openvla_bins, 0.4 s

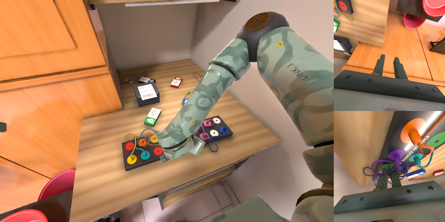R 102 109 500, 39 19 90, -77 -47 43, 11. L -377 39 265, -17 26 95, -94 25 -24, 26. Base. Head -20 47. Camera 485, 0 -69 -73

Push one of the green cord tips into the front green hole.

127 126 125 130 129 127 0 128 128 128 128 128 128 60 128 128 128 128 128
